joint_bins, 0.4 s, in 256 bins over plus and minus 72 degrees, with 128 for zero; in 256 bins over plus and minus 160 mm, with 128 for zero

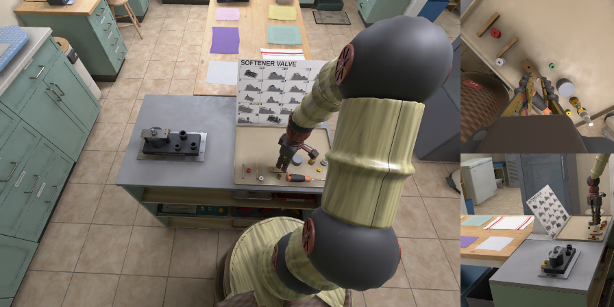R joints 28 1 38 116 0 26 -62, 378 -182 57, -1 0 -100, 55 -83 -1, 18. Torso joints 266. Camera 40 167 862, 49 -17 -86, -32 -95 0

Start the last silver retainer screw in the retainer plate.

128 132 131 126 128 123 128 34 128
